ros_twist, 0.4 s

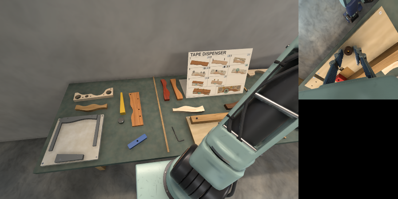R 195 -304 52, 1 0 -100, 50 86 0, 42. Base. Camera -5 127 680, 62 -7 -78, -11 -99 0

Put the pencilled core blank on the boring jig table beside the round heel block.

twist: {linear: {x: 0.000, y: 0.003, z: 0.099}, angular: {x: 0.00, y: 0.00, z: 0.02}}
gripper: {position: 0.042}
cmd_vel: {linear: {x: 0.000, y: 0.000}, angular: {z: 0.000}}
